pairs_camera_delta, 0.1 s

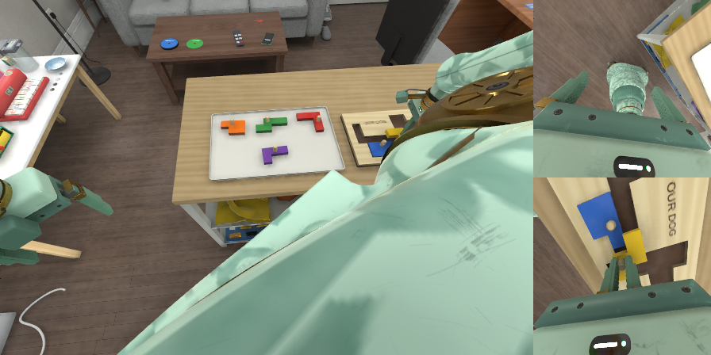R 429 -129 662, 0 47 88, -1 -88 47, 13. L -323 88 352, 0 47 88, 75 -58 31, 110. Head -41 62. Camera 589, 0 -47 -88

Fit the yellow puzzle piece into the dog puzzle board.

R: position x=+0 y=+3 z=+4 rotation rx=+0.0 ry=+0.0 rz=-0.2 grip=-13 | L: position x=+0 y=+0 z=+0 rotation rx=+0.0 ry=+0.0 rz=-0.1
